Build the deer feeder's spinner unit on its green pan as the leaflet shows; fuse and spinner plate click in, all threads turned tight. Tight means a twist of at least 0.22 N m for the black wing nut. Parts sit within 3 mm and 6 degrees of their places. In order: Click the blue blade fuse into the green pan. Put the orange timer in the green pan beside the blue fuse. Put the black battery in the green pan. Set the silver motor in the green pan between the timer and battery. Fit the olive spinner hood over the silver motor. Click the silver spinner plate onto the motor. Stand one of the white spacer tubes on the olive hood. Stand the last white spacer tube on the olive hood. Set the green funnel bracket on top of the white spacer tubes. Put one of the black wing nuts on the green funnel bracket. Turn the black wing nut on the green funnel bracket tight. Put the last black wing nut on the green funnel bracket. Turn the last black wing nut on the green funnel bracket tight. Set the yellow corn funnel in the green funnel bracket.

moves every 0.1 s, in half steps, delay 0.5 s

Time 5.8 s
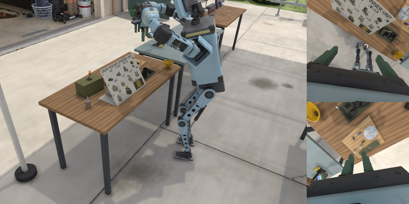C533 R466697829496600508419501442023e540647854 L488665705499600501518499598110e521635636

R493602497504546501500 L500536397
R496608499506546502500 L499540397
R496604499506548500500 L498536399
R494602498506548500500 L500536399
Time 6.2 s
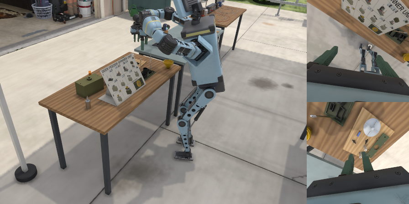C533 R465720828497599513403500474023e536656852 L488674683499600501518500598110e530645620

R494594498504542500500 L501532408
R496572499504532500500 L500526427
R498546499502522501500 L499516452498500499500
R500522500 L500508478
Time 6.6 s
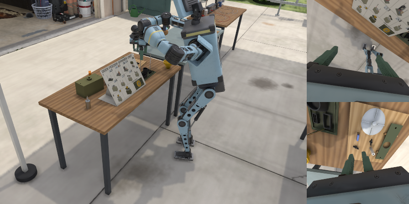C533 R464740828501599516400500504023e532665848 L488681663499600501518500598110e539653612

hold
hold
hold
R499520497
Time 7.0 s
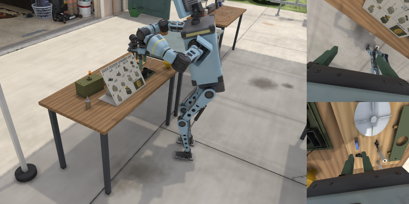C533 R463760828507598518406500535023e528678839 L488688644499600501518500598110e549661605

R497540497503500499500
R499546497
R499536497500500500500
R500520500
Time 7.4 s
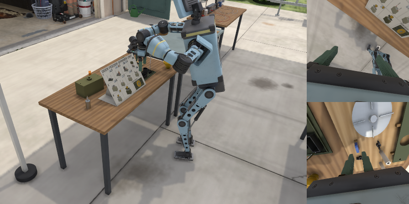C533 R463763828507598518408500539023e528680838 L488689641500600500518500598110e550662605

hold
hold
R500500500500500500477
hold
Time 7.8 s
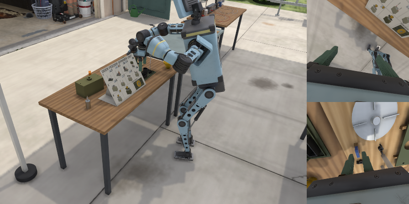C533 R463770827508598519408500539023e527686834 L488689641500600500518500598110e550662605

hold
hold
hold
hold
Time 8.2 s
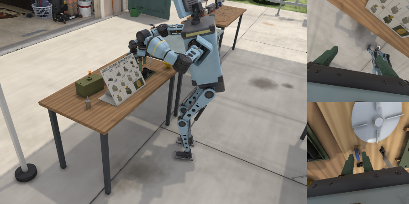C533 R463772827508598519408500539021e527686833 L488689641499600500518500598110e550662605

R500480500
R502458501
R511434511e506442541
R524422522500498500500
R534410530
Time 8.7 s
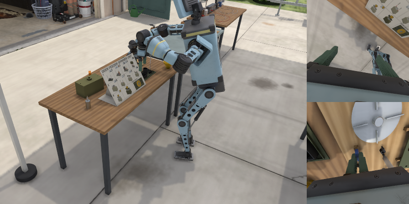C533 R463772827508598519408500539008e527686833 L488689641500600500518500598110e550662605

R538404534500498500500
R542404535
R540408535499498497500
R532426527499498497500
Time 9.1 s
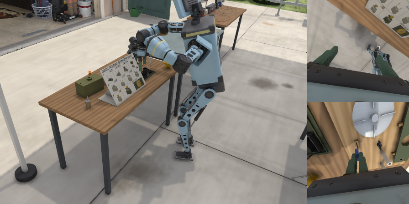C533 R465760829507598519408499538008e529676842 L488689641500600500518500598110e549663605

R523448519501498498500
R512472509
hold
R500500500
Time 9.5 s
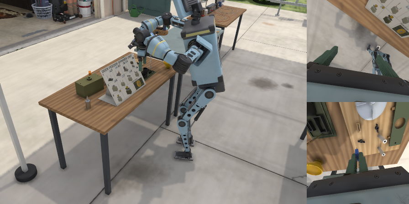C533 R474739837507598519407499537008e537662855 L488689641500600500518500598110e550662605

hold
hold
B500502499
B499506498
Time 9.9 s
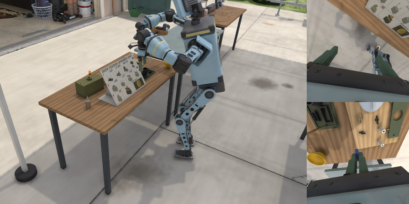C533 R477732839507598519407500536008e541658859 L488689641500600500518500598110e550662605

B498511497
B498515495
B498519494
B497523493
B497526492
B497529490
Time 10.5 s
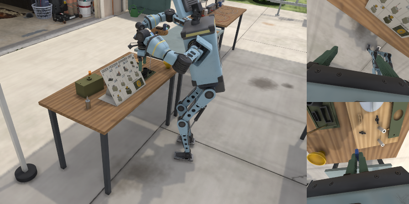C533 R477732839507598519407500536008e542658857 L487689641500600500518501598110e549662603

B496532489
B495534489
L501500498 B495536489
B496537488
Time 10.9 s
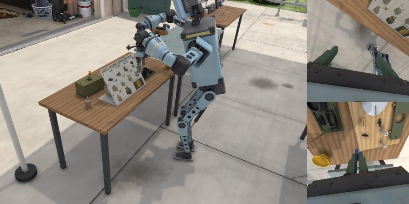C533 R478732832508598519408500538008e543658849 L485689634500600500520500598110e545662594

B496538488
B496538488
B495538487
B495537487
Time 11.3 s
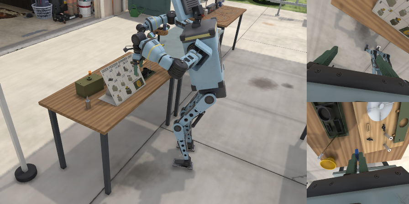C533 R480732823508598519409500541008e545658840 L481689625500600500523500597110e541662585

B496536488
B496535489
B496533490
B496530491
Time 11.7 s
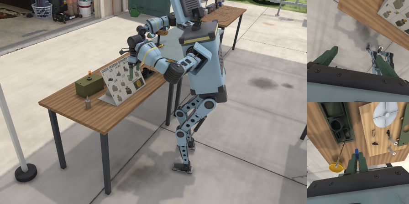C533 R482732811509598519410500544008e548658825 L476689613500600500526500597110e534662571

B497526491
B497523492
B497520494
B498516495
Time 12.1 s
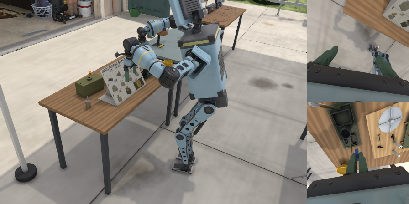C533 R484732800510598518412500547008e550658811 L470689602499600500530500595110e527662558

B499511496
B499507498
hold
hold
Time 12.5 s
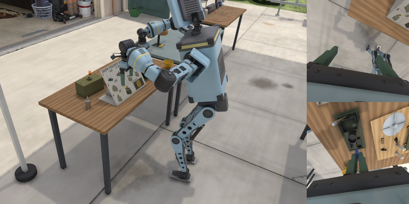C533 R485732791510598518413500550008e551658801 L466689593499600500532500595110e521662548

hold
hold
hold
hold
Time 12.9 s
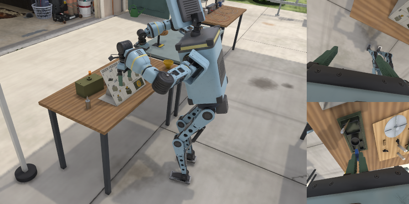C533 R485732787510598518414500550008e551658796 L464689590500600500533500594110e519662544

R524500516
R548504531500498500500
R556524538
R551548534
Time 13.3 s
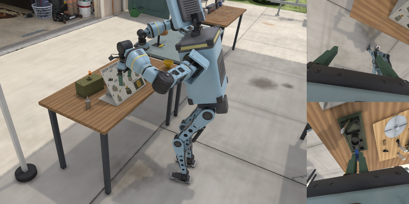C533 R485732787510598518414500550008e551658796 L464689590499600500533500594110e519662544

R538578525500498500500
R522596515500496500500
R517602511
R517598511500498500500e493540497
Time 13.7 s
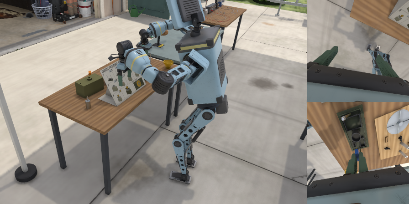C533 R493734792510598518413499550008e559658802 L464689590499600500533500594110e519662544

R514578509
R509554505
R506530502
hold
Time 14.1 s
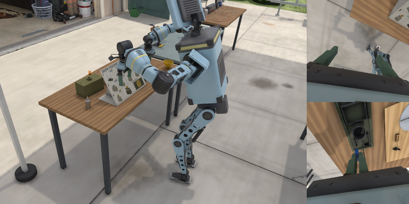C533 R499753796510598518412500548008e561667804 L464689590500600500533500594110e519662544

hold
hold
R501510503500498500500
R503522503
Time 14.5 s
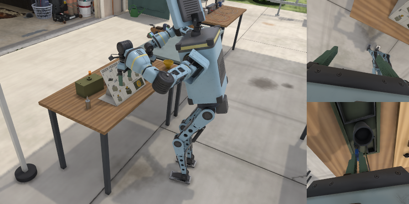C533 R501766797510598518412500548008e560672804 L464689590499600500533500594110e519662544

R503528503
R502524501
R500514500
hold
hold
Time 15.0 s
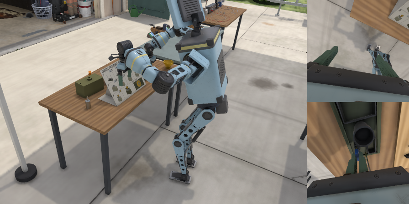C533 R501767798510598518412500547008e560673804 L464689590499600500533500594110e519662544

hold
R502504501506500496500
R503502503513500494500
R503502503513500494500e489510494
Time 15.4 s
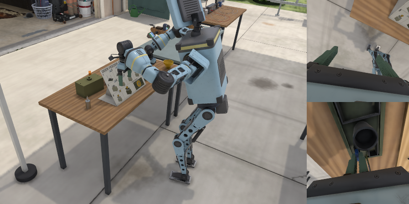C533 R501771798510598518412500547008e559675803 L464689590499600500533500594110e519662544

R502502505508500495500
R502504505
R502508505
R504512506
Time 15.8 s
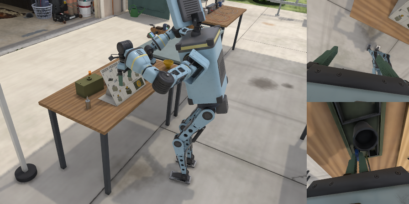C533 R501771798511597522412500547008e558675802 L464689590500600500533500594110e519662544

R504516506
R504520506
R504524506
R504528506497500503500
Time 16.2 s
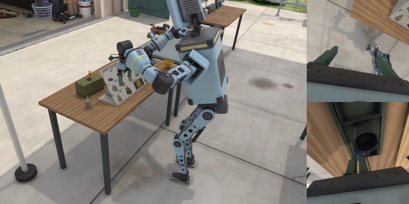C533 R501771798513596525412500547008e557676801 L464689589499600500533500594110e519663544

R504530506492500505500
R504530506487500506500
R504534506487500506500
hold
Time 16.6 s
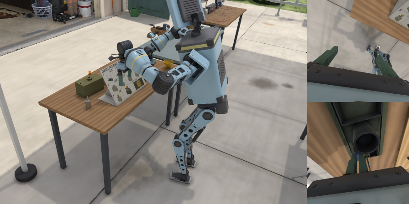C533 R501772798513596525412500547008e556677801 L464689589499600500533500594110e519662544

hold
hold
hold
R503522503
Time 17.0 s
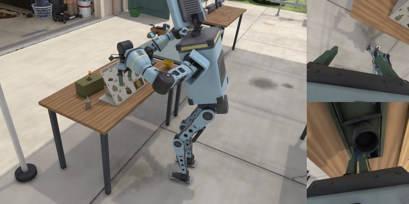C533 R501773798509598518412499547008e560678803 L464689589499600500533500594110e519662544

R501514503
R502504501
R500496500501500498500
hold
hold
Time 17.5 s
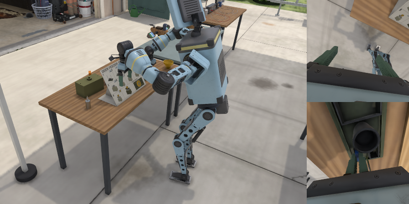C533 R501773798509598518412499547008e560678803 L464689589499600500533500594110e519663544

hold
hold
R500494500502500501512
hold
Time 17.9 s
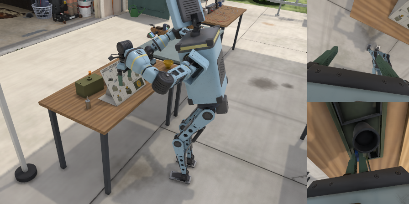C533 R501773798510598518412500547008e560678804 L464689590499600500533500594110e519663544

hold
R503502499
hold
hold
hold
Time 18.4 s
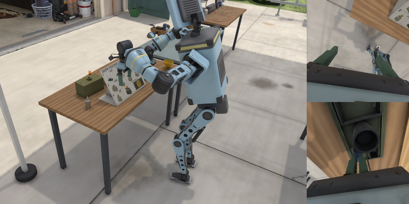C533 R501773798509598518412500547008e560678804 L464689590499600500533500594110e519663544

R501488498
R501470498
R500440500500498500500
R500416500
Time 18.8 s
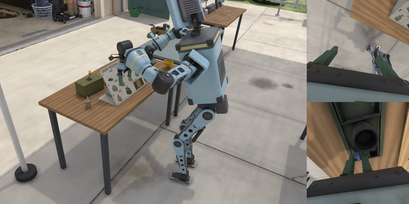C533 R501772798509598518412499547020e560677804 L464689590499600500533500594110e519663544

R500398500500496500500
R500394500501496498516
R500392500501496498500
R498392499501496498500
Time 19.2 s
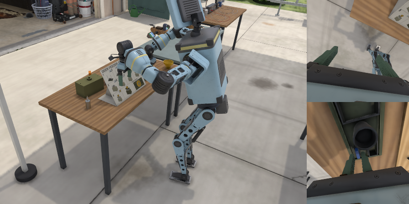C533 R501768798509598519412499547020e562674805 L464689590499600500533500594110e519663544

R499392502501496498500e515448499
R499392502501496498500
R500392500500496500500
R500396500501496498500
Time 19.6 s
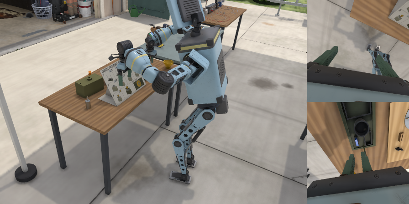C533 R501745798509598519410499544020e567664808 L464689590499600500533500594110e519663544

R493394506501496498500
R483402517501494498500
R461434541
R441468565502496501500e456490475
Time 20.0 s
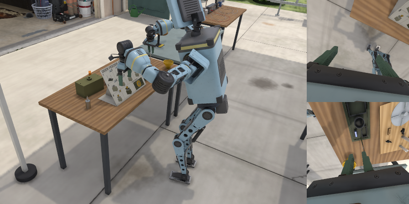C533 R501725798508598520409499542031e570656807 L464688590499600500533500594110e519662544

R439494586503496499500e455500472
R452500597503494499500
R475500604
R500508607502496501500
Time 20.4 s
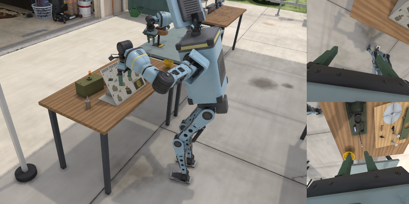C533 R499700801508597521408500538036e569647805 L464689590499600500533500594110e519662544

R514526599502494501500
R520552587502494501500
R517580558504496501500
R513598533504496501500
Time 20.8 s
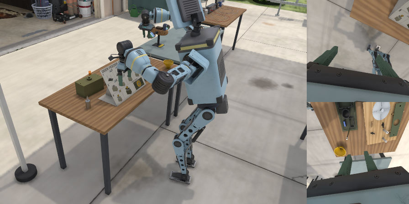C533 R488698819509597521406501535036e560649800 L464689590499600500533500594110e519662544

R511608517503496499500
R511608515503496499500
R510608514502496501500
R511606515500496500500
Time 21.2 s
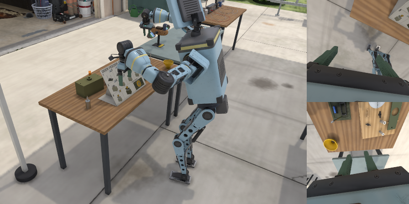C533 R491705839508597522405500532036e560655802 L464689590499600500533500594110e519662544

R511606515500496500500
R510602514502496501500
R507582511502496501500
R505556508
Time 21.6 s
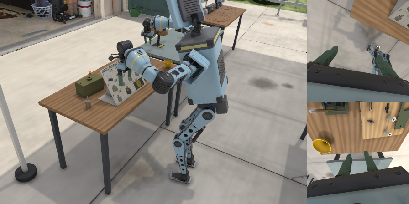C533 R493728843508597524404500529036e561666804 L464689590499600500533500594110e519662544

R503528503500498500500
R502510501
hold
hold
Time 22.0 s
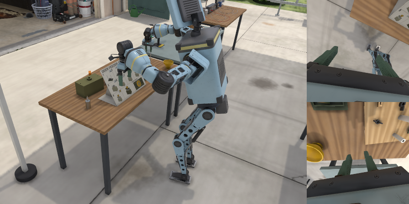C533 R495750846507597525404500526036e560677803 L464689590499600500533500594110e519662544

B501500501
B505502508
B514507520
B524512535
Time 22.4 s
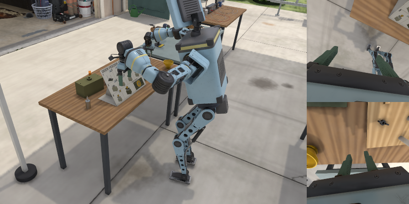C533 R496756846507597525403500525036e559679803 L464689590499600500533500594110e519662544

B534517548
B541521560
B546524567
B549526572
B550527574
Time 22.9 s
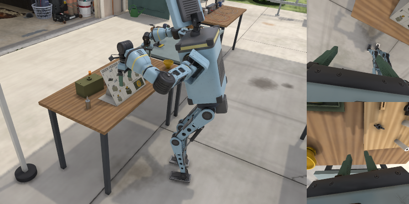C533 R486755842505597525402500521036e546679800 L464688585499600500530501596110e520662539

B548526572
B545524567
B540521559
B532517548
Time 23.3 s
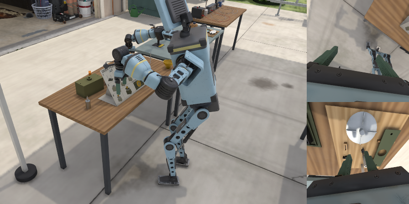C533 R435756816501597525400500503036e501679785 L461689559499600500512500599110e526662524

B524512536
B515507522
hold
hold
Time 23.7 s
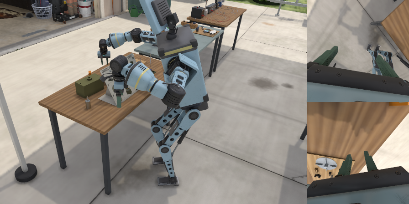C533 R385756775496597525402501482036e458679759 L464689529500600500491500600110e535662509

hold
hold
hold
hold
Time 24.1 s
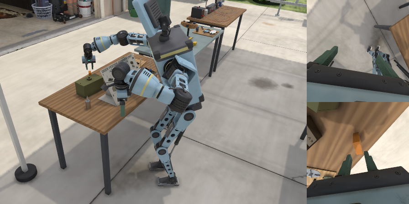C533 R366756753494597525404501473036e443679748 L468689515500600500481500598110e539662504

hold
hold
hold
R501502498
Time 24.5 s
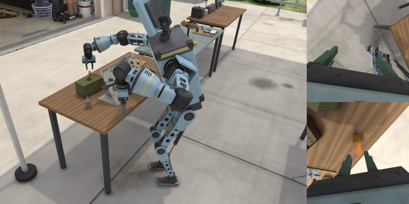C533 R367756755493597525404500473036e444679749 L468689517500600500482500598110e539662504

hold
hold
hold
R503518499502500501500
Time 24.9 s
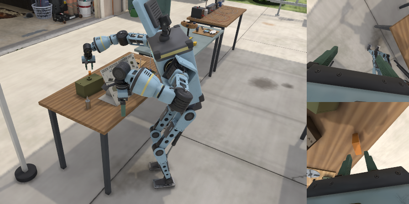C533 R367756755493597525404500473036e444679749 L468689516500600500482500598110e539662504

R503536497
R501544496
R499540497499500502500
R500538500
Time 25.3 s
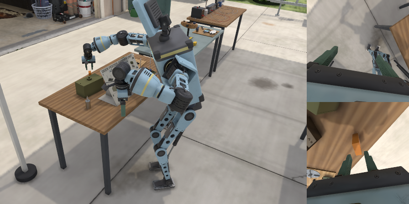C533 R367756754493597525404500473036e444679749 L468689516500600500482500598110e539662504

R499530502
R498518499
hold
hold
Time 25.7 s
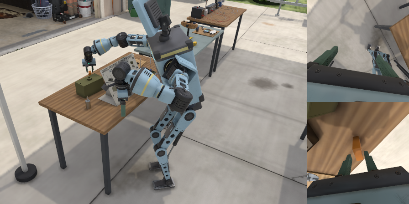C533 R367764754493596525404500473036e443683746 L468689516500600500482500598110e539662504

R502498501500500500478
hold
hold
hold
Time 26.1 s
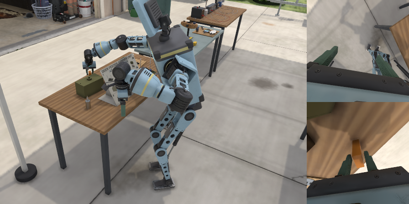C533 R367769754493596525404500473036e443687744 L468689516500600500482500598110e539662504

hold
R500500500500500500492
hold
hold
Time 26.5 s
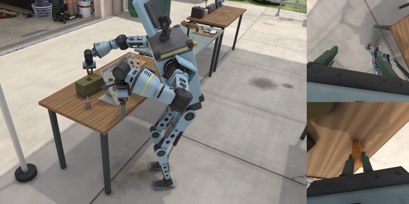C533 R368768754493596525404500473021e443686745 L468689516500600500482500598110e539662504

R500490500
R503480503
R524472516
R551472530
R573474545
R586480550
R590482551
R588482550
